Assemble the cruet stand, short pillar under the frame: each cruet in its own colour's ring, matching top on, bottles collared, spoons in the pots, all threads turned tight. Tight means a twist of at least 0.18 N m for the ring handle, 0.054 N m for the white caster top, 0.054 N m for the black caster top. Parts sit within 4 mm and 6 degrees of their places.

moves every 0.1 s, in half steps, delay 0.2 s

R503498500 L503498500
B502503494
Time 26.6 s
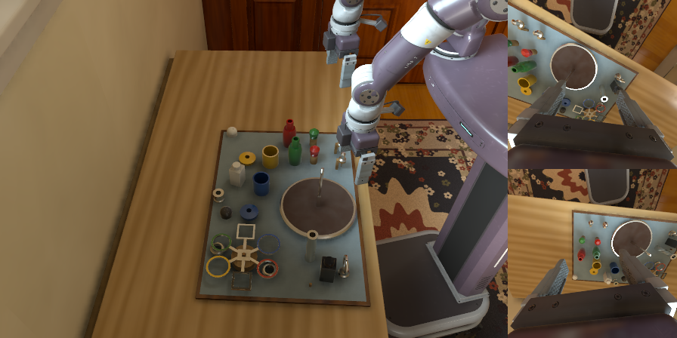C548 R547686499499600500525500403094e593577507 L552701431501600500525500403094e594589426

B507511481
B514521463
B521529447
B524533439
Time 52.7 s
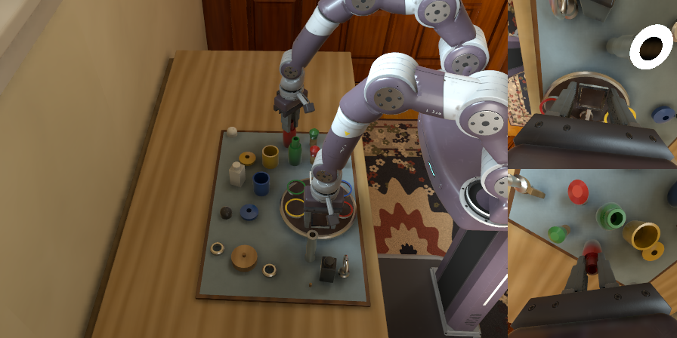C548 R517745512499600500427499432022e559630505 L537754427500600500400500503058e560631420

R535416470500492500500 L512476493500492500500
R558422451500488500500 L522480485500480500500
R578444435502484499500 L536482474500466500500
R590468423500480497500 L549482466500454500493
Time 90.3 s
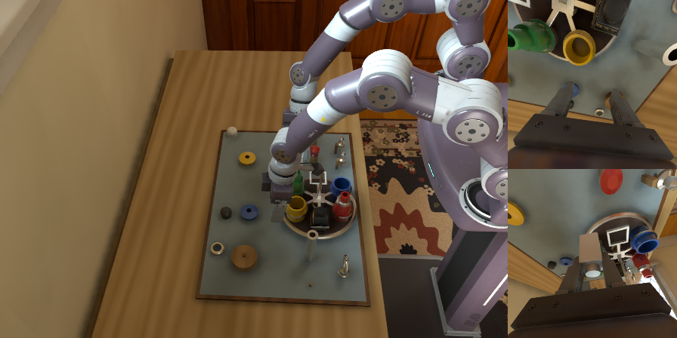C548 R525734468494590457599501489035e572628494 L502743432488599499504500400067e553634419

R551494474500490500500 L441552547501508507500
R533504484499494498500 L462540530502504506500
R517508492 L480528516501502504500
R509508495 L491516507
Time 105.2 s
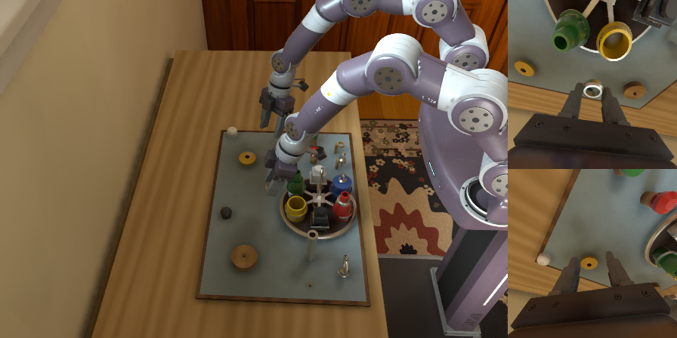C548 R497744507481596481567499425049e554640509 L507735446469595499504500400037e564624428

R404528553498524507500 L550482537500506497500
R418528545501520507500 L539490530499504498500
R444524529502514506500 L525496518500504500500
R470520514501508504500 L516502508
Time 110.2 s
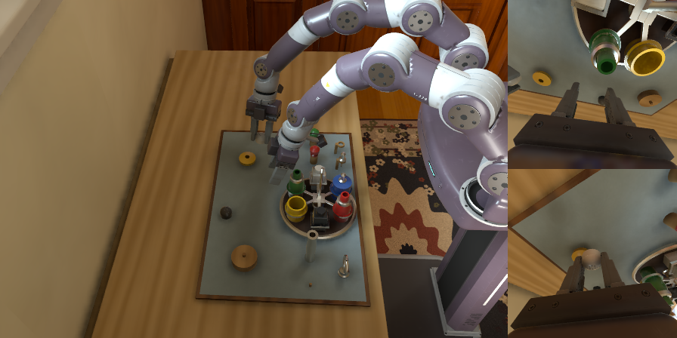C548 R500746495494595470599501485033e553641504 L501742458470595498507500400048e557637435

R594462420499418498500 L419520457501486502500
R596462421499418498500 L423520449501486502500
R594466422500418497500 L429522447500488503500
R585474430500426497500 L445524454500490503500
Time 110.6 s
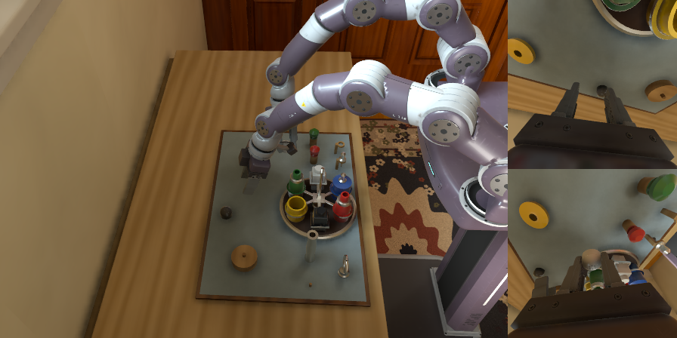C548 R519739479512595472590501543033e560631493 L483747451471596495517500401048e549650431

R572482443499438498500 L458524464500494503500
R553492460499456498500 L475520479500496503500
R533500477499472498500 L488514489
R516506488 L496508495
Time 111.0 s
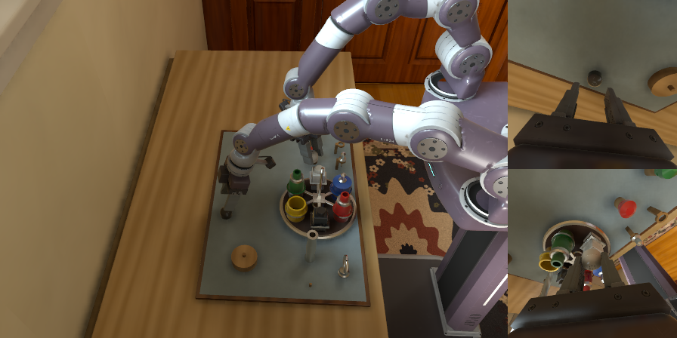C548 R536734466524595482559500580033e565625484 L472752442471595493522500403048e545662426

R505508496500496500500
hold
R503500500 L503498500
hold
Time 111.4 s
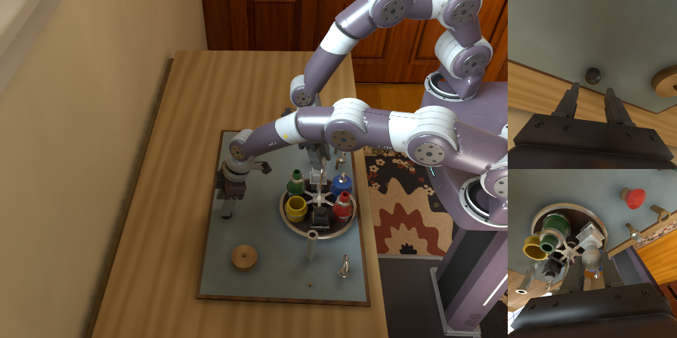C548 R538736464526595484552500585033e565626482 L471754441470595493523500403048e544663426

hold
hold
hold
hold
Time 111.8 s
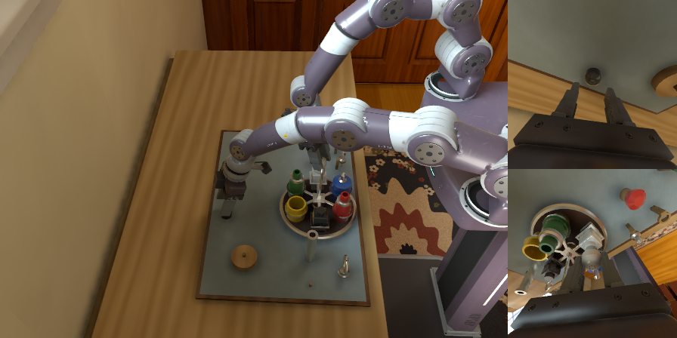C548 R538736464526595484552500585033e565626482 L471754442470595493523500403048e544663426

R501500502
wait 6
R502508499 L503506500
R502520499 L503516500
R502524499 L503530500
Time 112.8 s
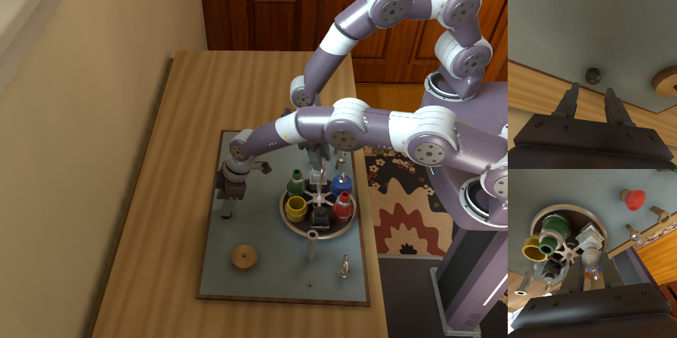C548 R538736464526595484552500585033e565627482 L471754442470595493523500403048e544664426

R502522499 L501536502
R502514499 L503534500
L503522500
R503500500 L502510499
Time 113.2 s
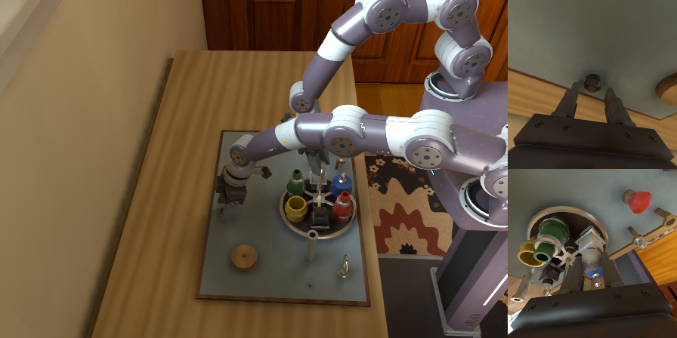C548 R538741464526595484552500585033e563630482 L471761442470595493523500403048e544671426

hold
hold
R503500500500500500511 L503496500500500500471
L503498500
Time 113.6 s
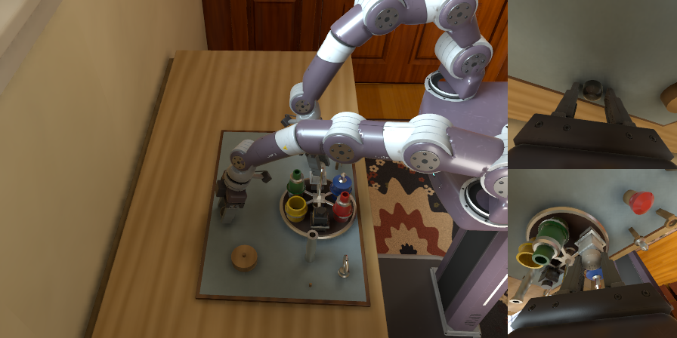C548 R538741464526595484553500585033e563630482 L471764442470595493523500403048e544673426

R502500499
hold
hold
hold
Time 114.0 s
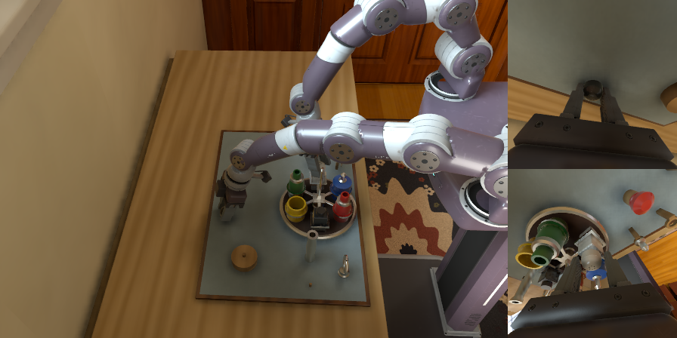C548 R538742464526595484553500585044e563630482 L471763442470595493523500403033e544673426

R500496500501492504503
R498494501503482507500
R500496503507472512500
R500500503509464518500
R498502501507454522500
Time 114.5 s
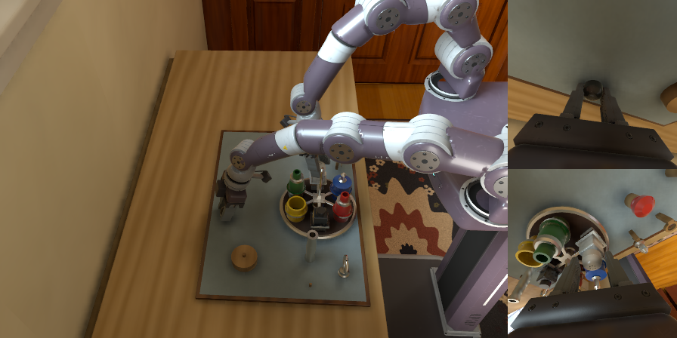C548 R538741464523596487545501589047e564629480 L471763442470595493523500403033e544673426

R498502501507450525500
R498500501504454525500
R498500501502460522500
R497500500501470514500
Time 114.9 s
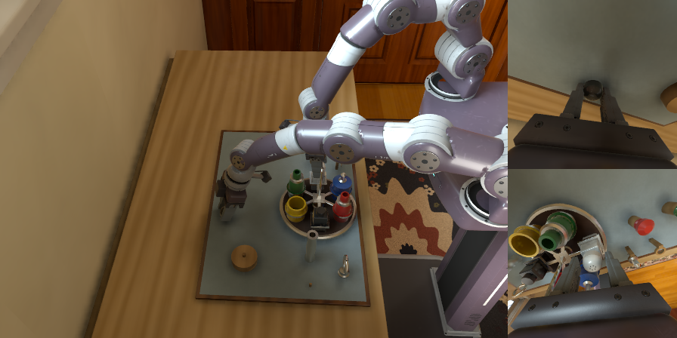C548 R537742465509600498513500599047e569626477 L471763442470595493523500403033e544673426

R500498500500482510500
R502498499501492504500
hold
R502498499500500500500
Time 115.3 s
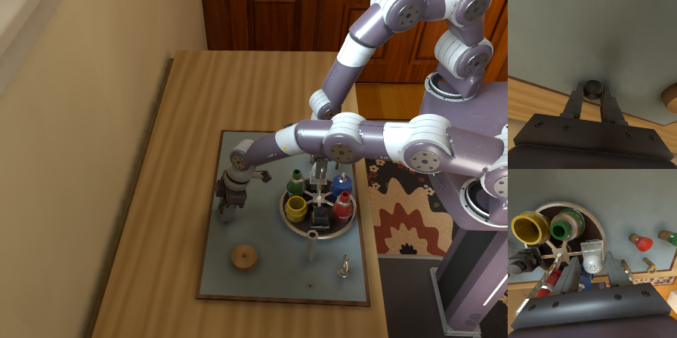C548 R536742465499600500494500600047e571625477 L471763442470595493523500403033e544673426

hold
hold
R501500502
R501498502500500500480
R500498500
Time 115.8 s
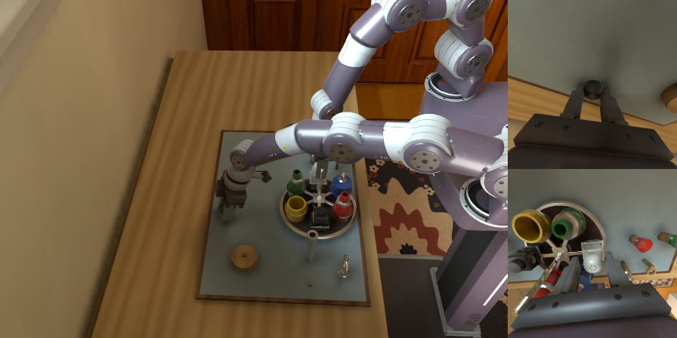C548 R536742464499600500494500600047e571625477 L471763442470595493523500403033e544673426

hold
hold
R503498500500504500491
R503498500500518500500
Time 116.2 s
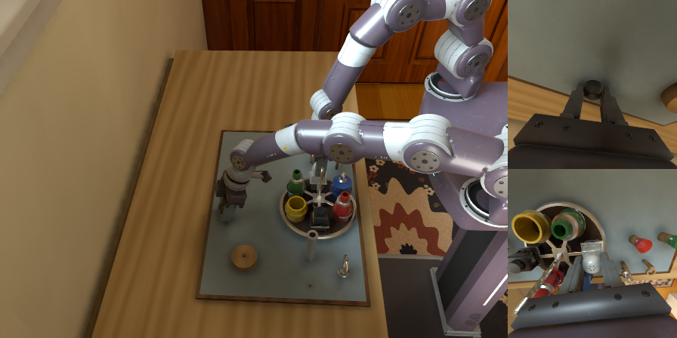C548 R536742465500600500494500600033e571625477 L471763442470595493523500403033e544673426

R503498500500536500500
R502498499500562500500
R502498499501582502500
R502498499501600502500
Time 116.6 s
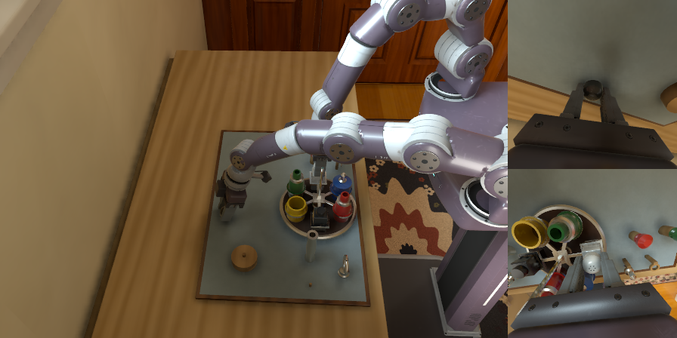C548 R536742465500600500512500599032e571625477 L471763442470595493523500403033e544673426

R502498499500612500500
R500498500500620500500
R501498502500620500500
R503500500500620500500
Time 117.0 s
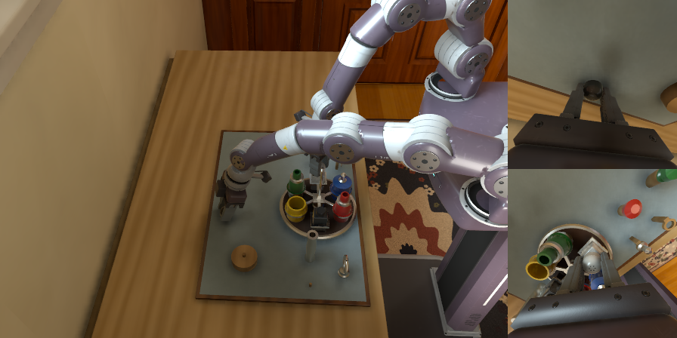C548 R536742465499600500577500564032e571625476 L471763442470595493523500403033e544673426

R503498500500618500500
R502498499502620499500
R502498499502622499500
R502500499500622500500
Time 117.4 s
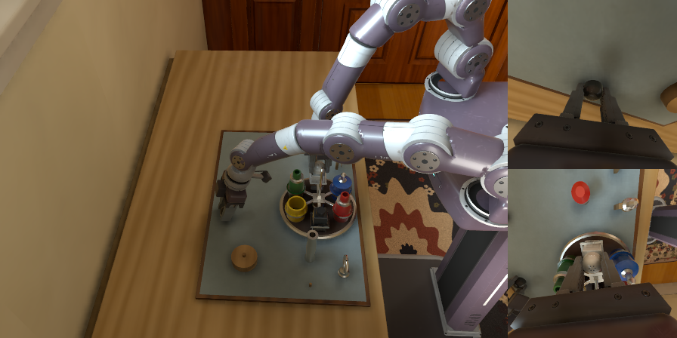C548 R536742465500600500598500482032e570625476 L471763442470595493523500403033e544673426

R502500499500618500500
R502500499500620500500
R502498499500618500500
R502498499501618502500
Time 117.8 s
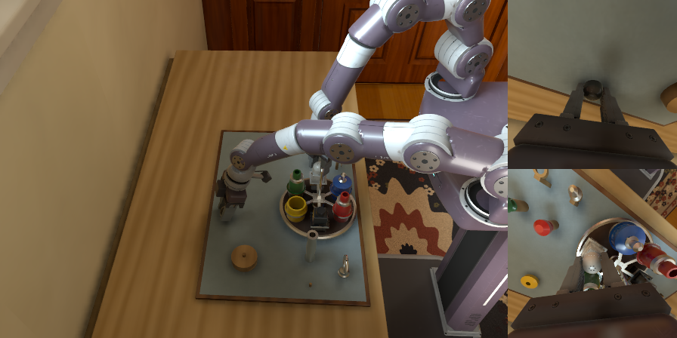C548 R536742465501600501548500412032e570625476 L471763442470595493523500403033e544673426

R502498499501620502500
R502498499500620500500
R502498499498618501500
R502498499500620500500
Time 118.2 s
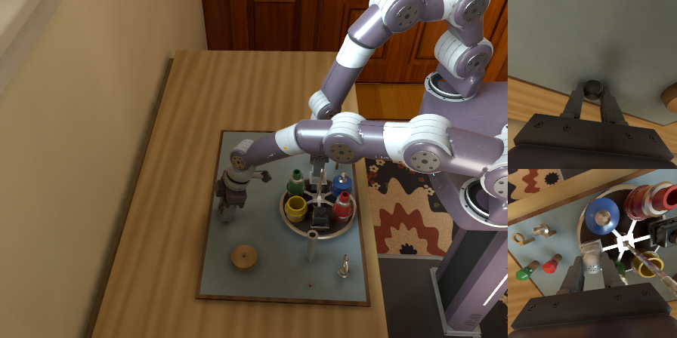C548 R536743465501600501464501407032e570625476 L471763442470595493523500403033e544673426

R502498499500620500500
R502498499501620502500
R502498499501620502500
R503498500500620500500
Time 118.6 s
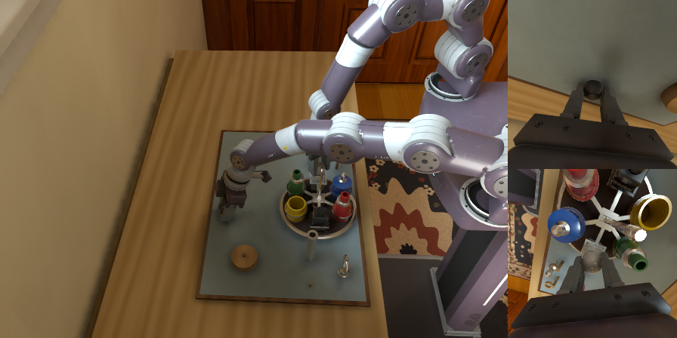C548 R536743465501600499405501468032e569625476 L471763442470595493523500403033e544673426

R503498500500618500500
R502498499500606500500
R502498499501590502500
R502498499501566502500
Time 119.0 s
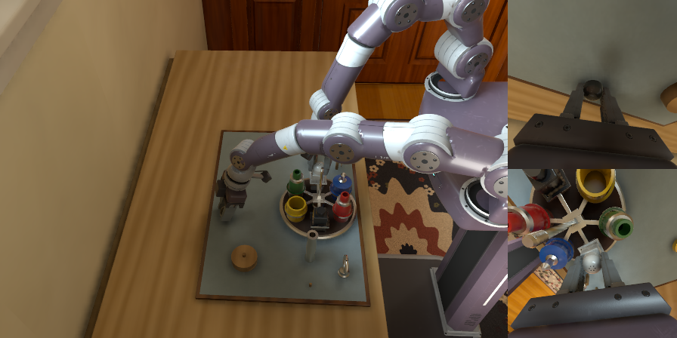C548 R536743465500600499414501551032e569625476 L471763442470595493523500403033e544673426

R502498499500542500510
R502498499500520500500
hold
hold
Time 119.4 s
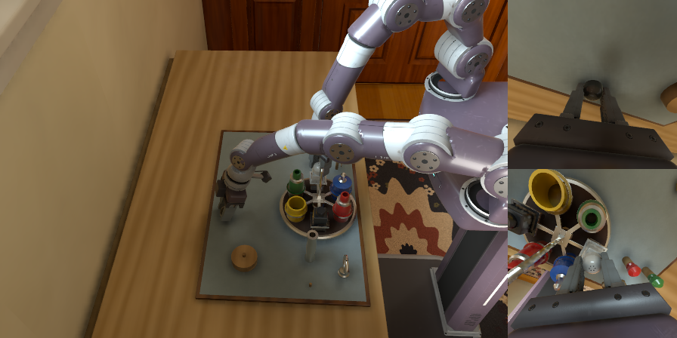C548 R536743464500600499443500582042e569625476 L471763442470595493523500403033e544673426

R503498500500500500500
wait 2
R500500500500484500500
R500500500500464500500
R502498499500440500500e504506502 Le502504499
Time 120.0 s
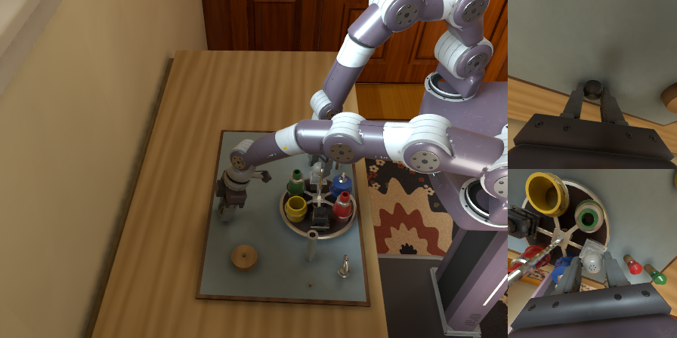C548 R536743465500600499443500582042e569625476 L471763442470595493523500403033e544673426

R503498500500422500500
R503498500500404500500
R503498500499394498500
R503498500499390498500
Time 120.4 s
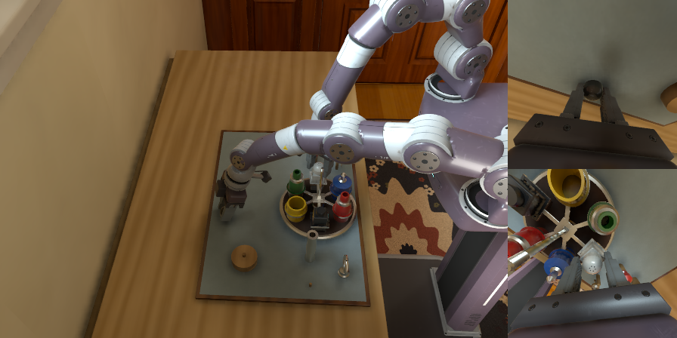C548 R536743465500600500412500547042e570625477 L471763442470595493523500403033e545673426

R502498499500386500500
R502498499498388501500
R502500499498388501500
R503498500500388500500
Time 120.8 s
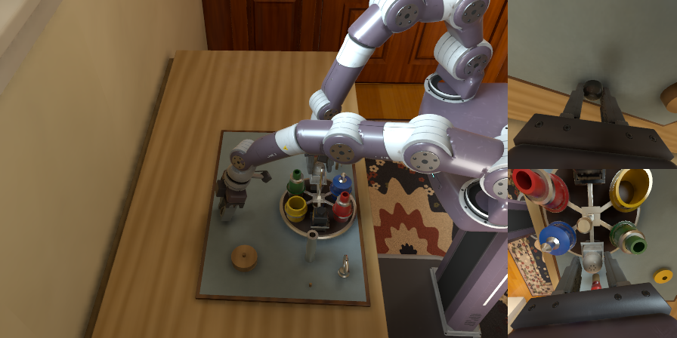C548 R536743465500600500405500468042e570626476 L471763442470595493523500403033e545673426

R503498500500386500500
R501498502500388500500
R501500502500388500500
R502498499500388500500
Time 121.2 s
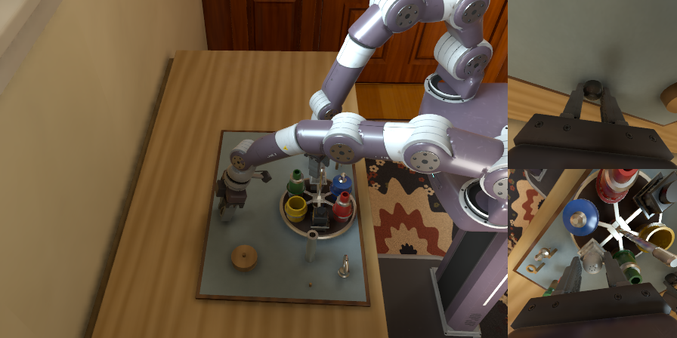C548 R536743465500600500459500409042e570625476 L471763442470595493523500403033e545673426

R502498499500386500500
R502498499500388500500
R503498500500388500500
R503498500500388500500
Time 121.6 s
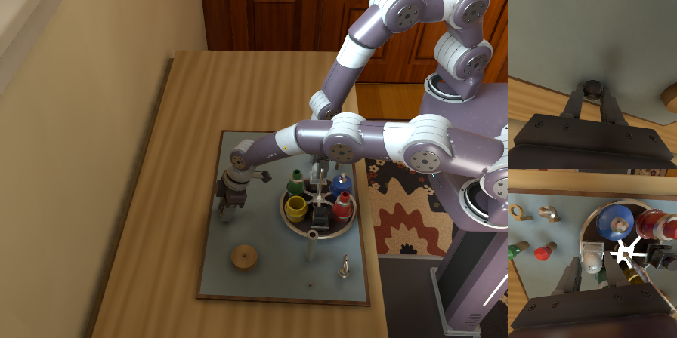C548 R536743465500600500539500408042e570625476 L471763442470595493523500403033e545673426

R501500502500390500500
R500500500500400500500
R502498499500414500500
R503498500500438500500
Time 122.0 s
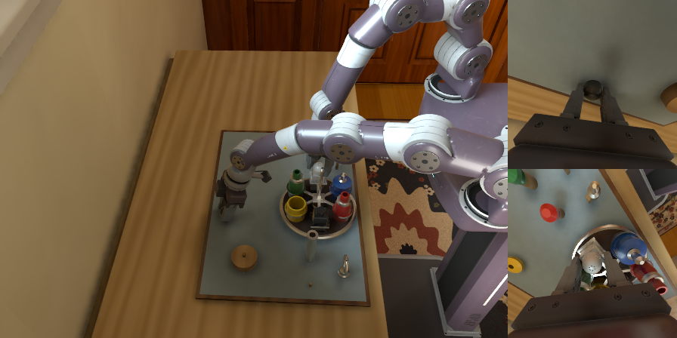C548 R536743465500600501593500464042e570625476 L471763442470595493523500403033e545673426

R503498500500460500489
R502498499500482500500
R502498499500494500500
R502498499500500500497
